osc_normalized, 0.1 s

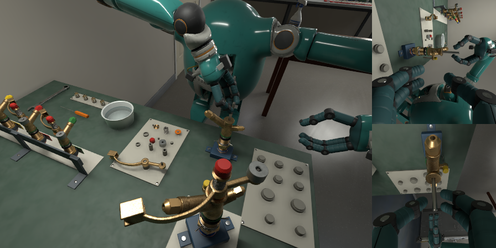R 446 132 219, -1 55 -83, -100 -1 0, 19, tips 0 -19 145, 12 18 147, -12 18 147. L 450 332 200, -4 -94 -34, -10 -34 94, 30, tips 0 24 145, 12 -23 146, -12 -23 146. Base. Camera 881 174 537, -67 -27 -69, -39 92 2

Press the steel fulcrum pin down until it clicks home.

[0.000, 0.000, -0.007, 0.000, 0.000, 0.000, 0.84, 0.000, 0.000, 0.000, 0.000, 0.000, 0.000, 0.000, 0.000, 0.000, 0.000, 0.000, 0.000, 0.000, 0.000, 0.000, 0.52, 0.000, 0.000, 0.000, 0.000, 0.000, 0.000, 0.000, 0.000, 0.000, 0.000, 0.000, 0.000]
